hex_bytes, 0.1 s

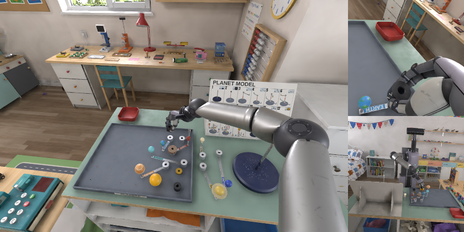R -20 495 492, -35 93 -14, -34 1 94, 22, tips 12 21 104, 20 56 105, 5 56 105, -9 37 47. Base. Head -8 41. Camera 1439, 0 66 76, 100 0 0

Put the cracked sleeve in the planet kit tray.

8938C48E68118097D6E91800800800800800800800800800800800800800800800800800
